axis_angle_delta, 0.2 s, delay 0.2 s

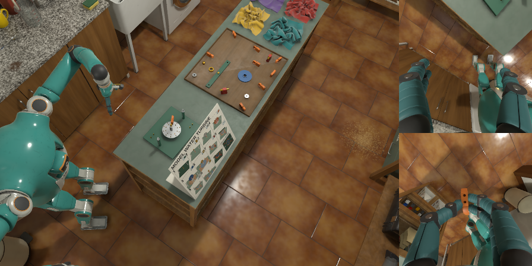R 298 -494 95, 0 0 -100, -94 -33 0, 7, tips 0 -13 145, 12 11 147, -12 11 146. L 386 311 231, -1 0 -100, 0 -100 0, 126, tips 0 75 145, 12 -74 147, -12 -74 147. Base. Camera 792 -476 1520, 3 42 -91, 100 -2 2

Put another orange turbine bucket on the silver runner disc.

right position: 0.1 0.0 0.0; rotation: -0.55 0.83 0.05 0.1; gripper: 0.0; thumb: 0.0 1.6 -0.7; index: 0.0 -1.3 -0.6; middle: 0.0 -1.2 -0.5
left position: 0.1 0.0 0.0; rotation: -0.98 -0.18 0.05 0.1
base: -1.1 5.9 -5.4
